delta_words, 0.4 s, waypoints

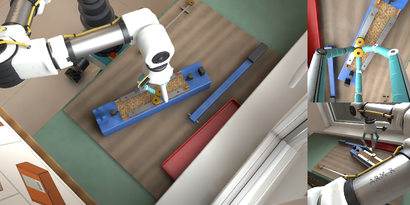R -28 996 420, 0 100 0, -36 0 93, 20, tips 0 -17 199, 14 8 199, -14 9 199. Base. Camera 1136, -4 93 36, 100 5 0

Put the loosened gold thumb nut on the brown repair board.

R right 27 down 13 near 31 cw 59 close 15t500521493i477485489m520484491 B500500500
